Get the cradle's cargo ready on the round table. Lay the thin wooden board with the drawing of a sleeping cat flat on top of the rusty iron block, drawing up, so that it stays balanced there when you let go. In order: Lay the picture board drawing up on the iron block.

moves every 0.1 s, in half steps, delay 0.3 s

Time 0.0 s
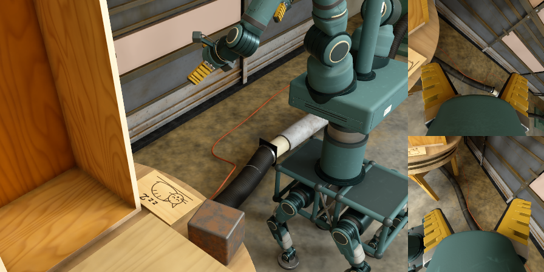C535 R560657692419550470454479586087e642563685 L494643550438557553536461585087e575551548

hold
L495512491494500498500
L486530477484500496500
L476546464475500492500
L469560455468502489500
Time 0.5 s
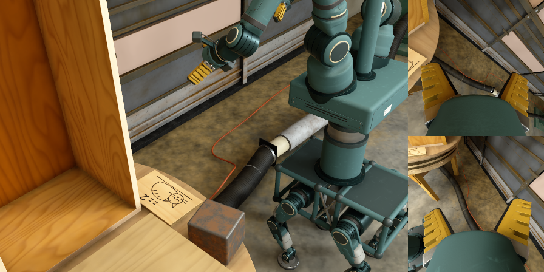C535 R560657692419550470454479586087e642563685 L494643549438558553536462585087e575551548

L467566450466502488500
L467566448466500488460
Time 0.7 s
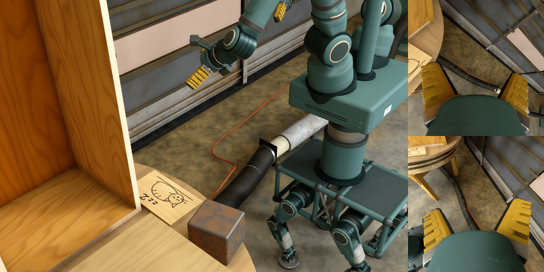C535 R560657692419550470454479586087e642563685 L492647546439563548536467587087e573552547

L467566448466500488460
L467566450463500489460
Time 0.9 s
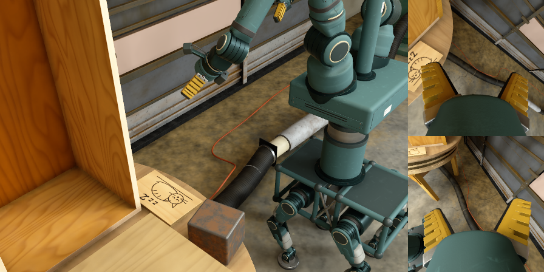C535 R560657692419550470454479586087e642563685 L488654541443571541535477591087e568554545

L465568449461500489460
L467566450464502487463
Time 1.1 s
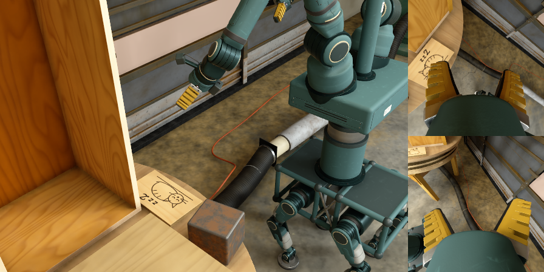C535 R560657692419550470454479586087e642563685 L485661535446578531535487593065e561557543

L467564448466502488500
L467566448465500490500
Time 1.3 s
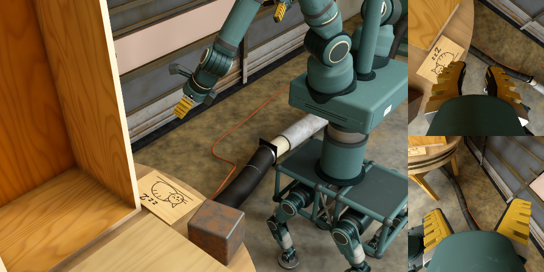C535 R560657692419550470454479586087e642563685 L481669529450584520535499594033e555561540

L467568450463500489500
L470564453464500487500
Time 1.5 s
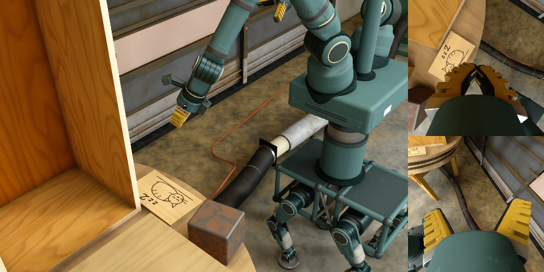C535 R560657692419550470454479586087e642563685 L477676524455589509536509593000e549565539

L471562456464500487500
L472558458463500489500
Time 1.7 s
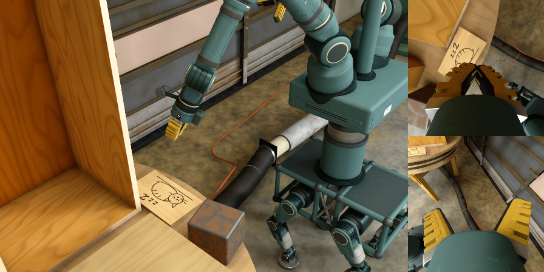C535 R560657692419550470454479586087e642563685 L474684518458591498537519591000e541570539

L475556460463500489500
L477554462467500491500
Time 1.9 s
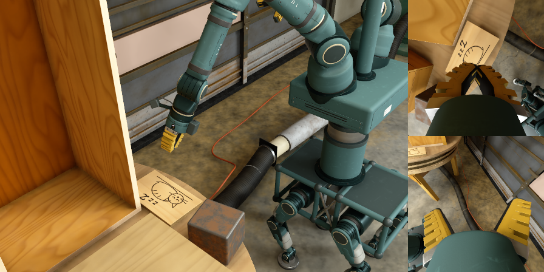C535 R560657692419550470454479586087e642563685 L470691512463592485538529588000e533575542

L476560464475502492500
L475568462483500495500
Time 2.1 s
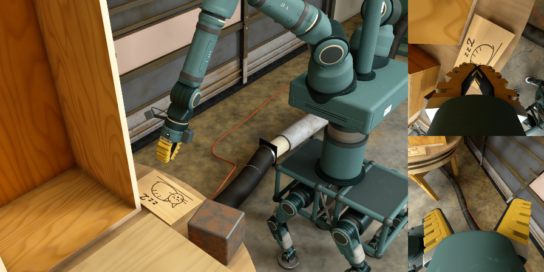C535 R560657692419550470454479586087e642563685 L467697508467590473540539583000e524582549

L480564464488500497500
L486554475490500498500
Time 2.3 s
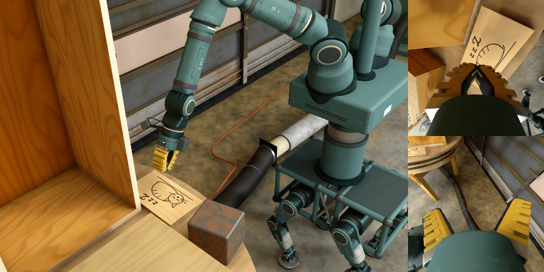C535 R560657692419550470454479586087e642563685 L465703504470588463542547578000e516590556

L495534487493500497500
L498516495
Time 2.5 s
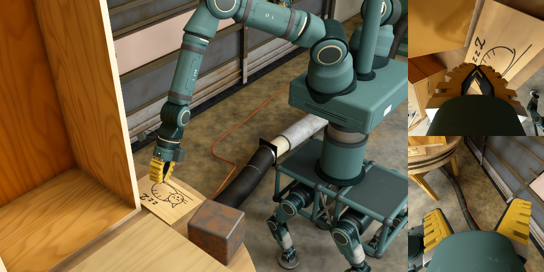C535 R560657692419550470454479586087e642563685 L462711499472586458543550575000e511599558

hold
hold
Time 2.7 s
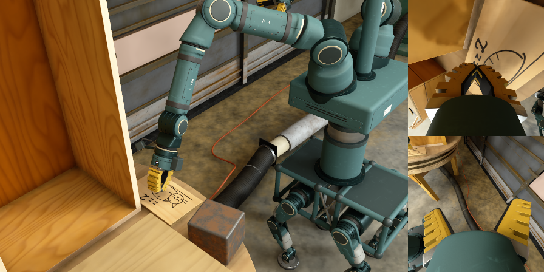C535 R560657692419550470454479586087e642563685 L461716497472585456544552573000e508606558

hold
L502502501
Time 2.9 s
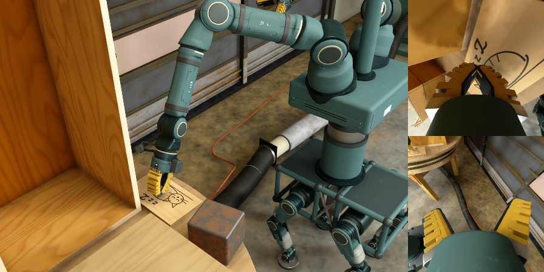C535 R560657692419550470454479586087e642563685 L460717497473585455544553572000e506609559

L504506502
L503510503
L501512503
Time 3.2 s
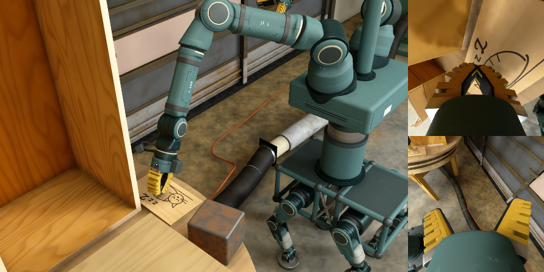C535 R560657692419550470454479586087e642563685 L460717497473585455544553572000e506609559

L499510502
L500510500
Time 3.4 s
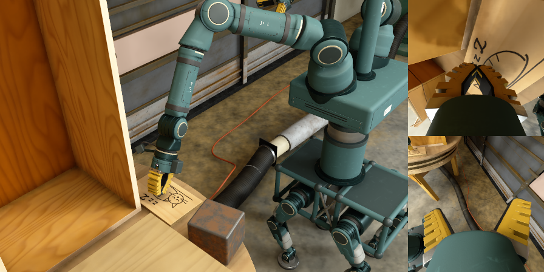C535 R560657692419550470454479586087e642563685 L461718497473585455544553573000e506609559

L500512500
L500500500
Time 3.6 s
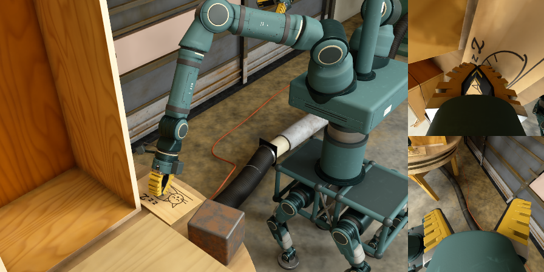C535 R560657692419550470454479586087e642563685 L461719497473585455544553573000e506610559

hold
hold
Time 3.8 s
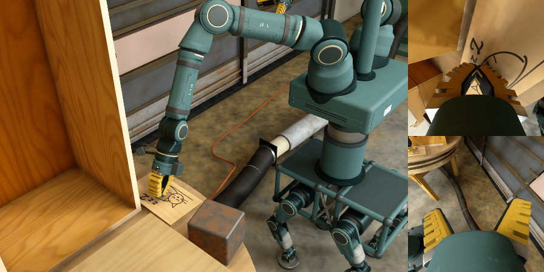C535 R560657692419550470454479586087e642563685 L461720497473585455544553573000e506611558

hold
hold
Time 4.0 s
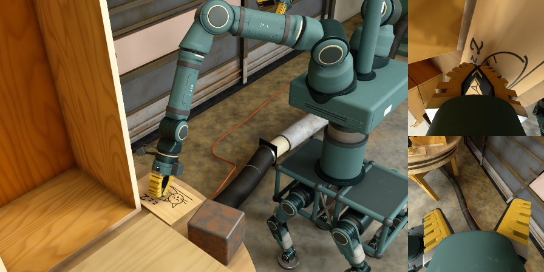C535 R560657692419550470454479586087e642563685 L461720497473585455544553573000e506611558

hold
hold
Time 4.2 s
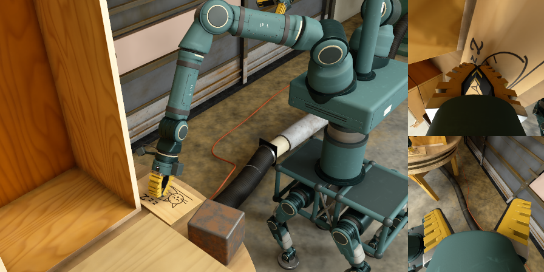C535 R560657692419550470454479586087e642563685 L461720497473585455544553573000e506611558

L501504503
L504508506
L519508521
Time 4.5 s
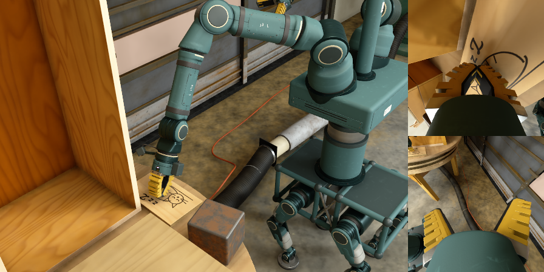C535 R560657692419550470454479586087e642563685 L461720497473585455544553573000e506611558

L534508538
L538508544
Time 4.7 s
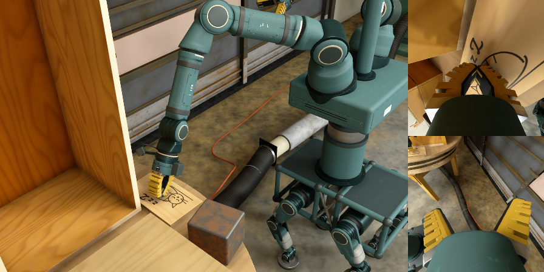C535 R560657692419550470454479586087e642563685 L461720497473585455544553572000e506611558

L538508539
L533508535
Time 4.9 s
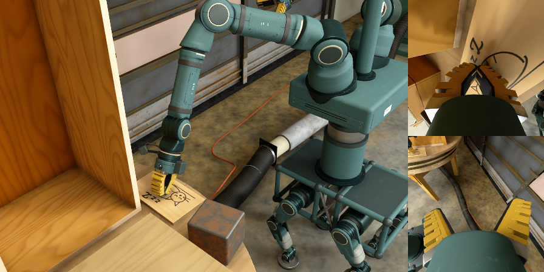C535 R560657692419550470454479586087e642563686 L464720500473585455544553573000e506610558

L525508528
L515508517
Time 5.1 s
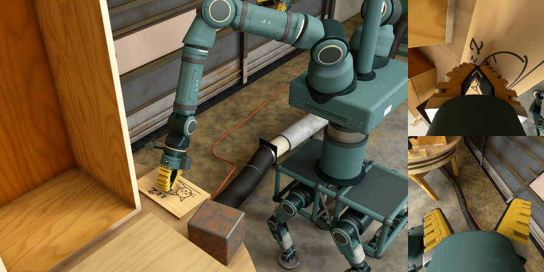C535 R560657692419550470454479586087e642563686 L468720505472585455544553572000e507606559

L506508507
hold
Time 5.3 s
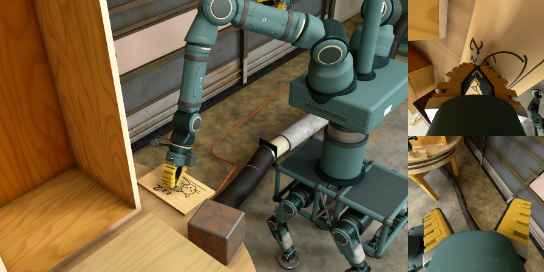C535 R560657692419550470454479586087e642563686 L471720508472585455544553572000e508604559

hold
L503490519493502506500
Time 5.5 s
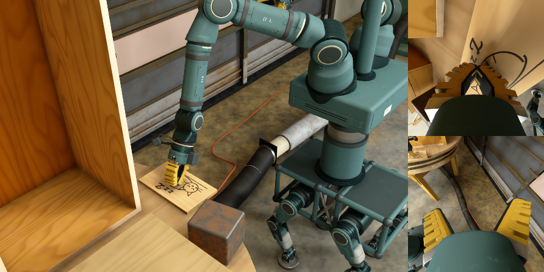C535 R560657692419550470454479586087e642563686 L472720509472585455544553572000e509603559

L505472535487504512500
L504466543478504517500
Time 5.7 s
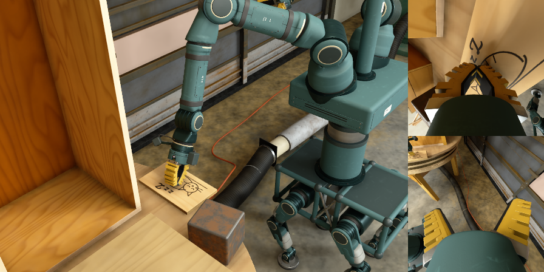C535 R560657692419550470454479586087e642563686 L472720509472585455544553572000e509603559

L504478549472506521500
L504490554471508523500
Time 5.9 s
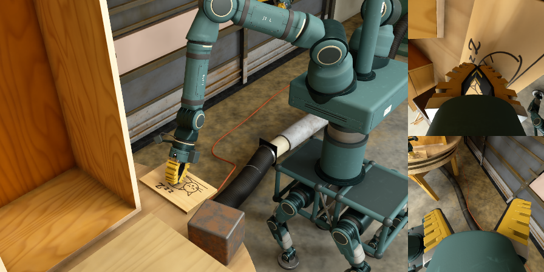C535 R560657692419550470454479586087e642563686 L472719512469582452543557570000e509602560

L504496554471508523500e488528566
L505496552469506524500e487540575
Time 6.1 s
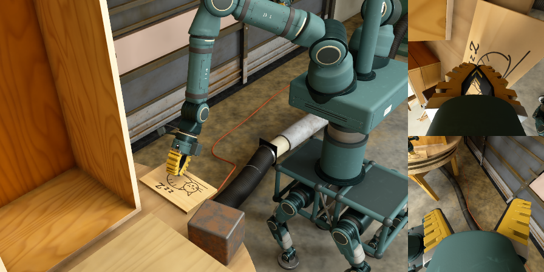C535 R560657692419550470454479586087e642563685 L473715517463575446540566564000e510599564

L505500550469506524540e488548571
L508506555471506523540e491556570
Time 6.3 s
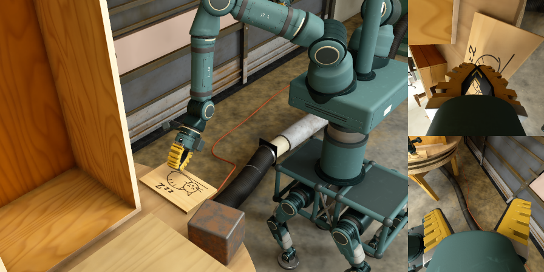C535 R560657692419550470454479586087e642563685 L473714523455566439536575555000e509600569

L508512559471508523540e494566578
L507520552471508523540
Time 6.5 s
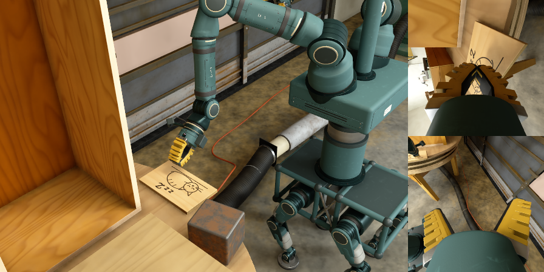C535 R560657692419550470454479586087e642563686 L474714528449554433530584545000e508604577

L504530543471506523540
L501538529469506524530
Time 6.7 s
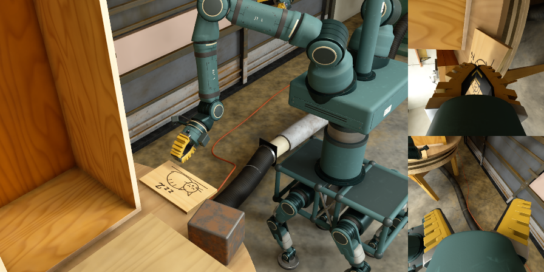C535 R560657692419550470454479586087e642563685 L474715535442542430524591534000e507610585

L500540515469506522500
L498536504477506519500
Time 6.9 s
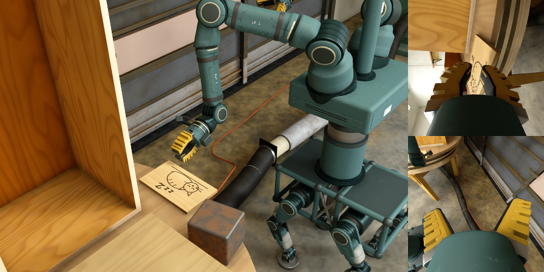C535 R560657692419550470454479586087e642563685 L475717540437529428517596523031e506618593

L496530498483506515500
L499518497490502509500
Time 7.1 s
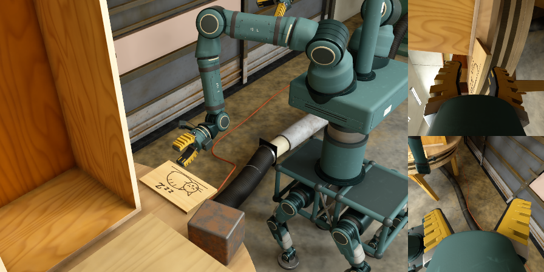C535 R560657692419550470454479586087e642563685 L475721543434514426509599511049e506630599

hold
L500500500
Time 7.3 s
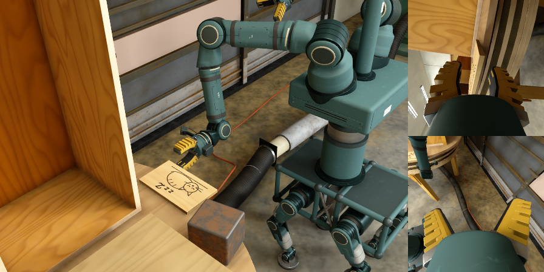C535 R560657692419550470454479586087e642563685 L475725543432504427502600503049e506640602

hold
L498500499
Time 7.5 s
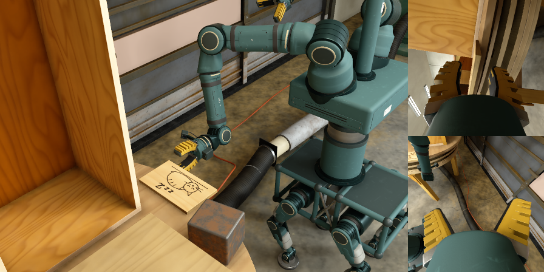C535 R560657692419550470454479586087e642563685 L475727543431500427500600500049e507646602

L493500495
L487500488
L481500479500502500500
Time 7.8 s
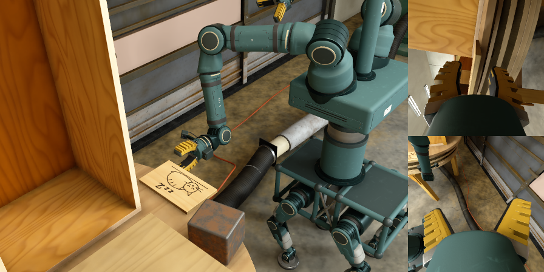C535 R560657692419550470454479586087e642563685 L475727543431500427500600500049e507646602

L474500474
L469500470
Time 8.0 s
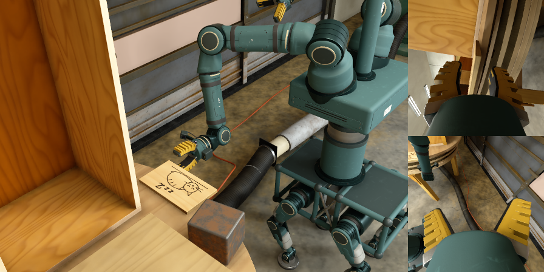C535 R560657692419550470454479586087e642563685 L474727542431500427500600500049e507646602

L470500473500500500460
L482500482500500500460
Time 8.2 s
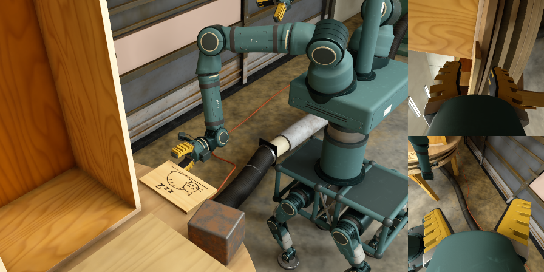C535 R560657692419550470454479586087e642563685 L471727539431500428500600500049e506646600

L494500493500500500460
L499500497500500500460
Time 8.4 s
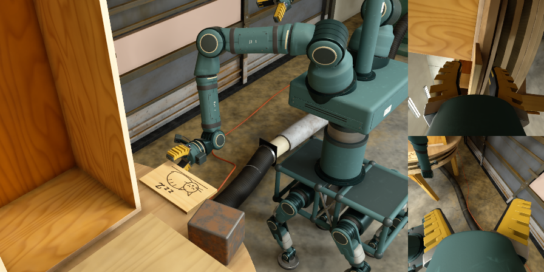C535 R560657692419550470454479586087e642563685 L468727536431500428500600500049e505646598

L500500500500500500479
hold
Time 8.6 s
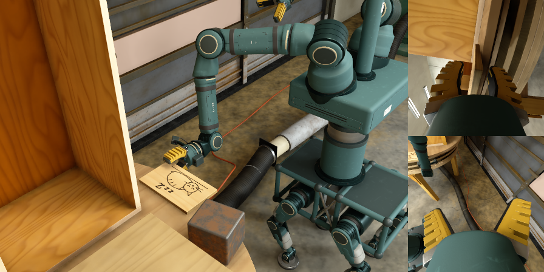C535 R560657692419550470454479586087e642563685 L466727535431500428500600500034e505647596

hold
hold
